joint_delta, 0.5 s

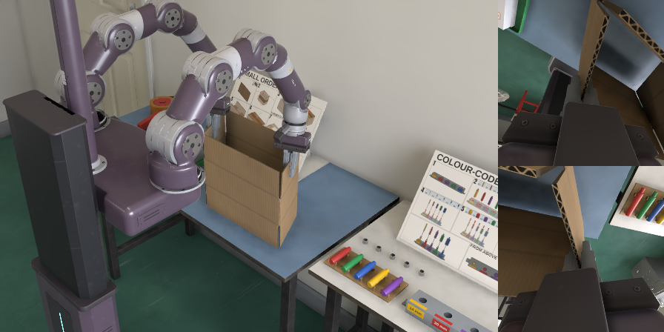R joints -3 44 29 71 -5 46 -16, 483 -178 1005, -17 -7 -98, 40 -92 0, 7. L joints -3 45 27 73 7 44 21, 483 147 1003, -16 -8 -98, 40 -92 1, 7. Torso joints 874. Base. Camera -712 -1166 2014, 61 58 -54, 70 -72 0

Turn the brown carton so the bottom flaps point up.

R512510502493547496679497 L485517497486436511332497 B500500500
